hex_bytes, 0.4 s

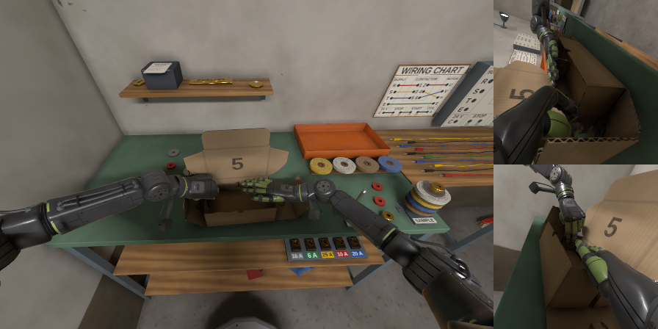R 56 585 393, -53 85 -2, -80 -49 35, 28, tips 56 104 74, 26 140 101, 4 153 102, -17 145 98, -40 122 84. L -137 546 413, -5 85 53, -100 0 -9, 0, tips 13 -38 124, 23 -50 125, 6 -50 126, -10 -43 56, -22 -42 51. Base. Camera 595, 0 69 72, 100 0 0

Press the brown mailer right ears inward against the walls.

7F97FD803800800800B757EF8078098008008008008008008008008008008008007DE7F97C1800800800EF67DD97687C8316FE85680A73E839800800800800800800800800800
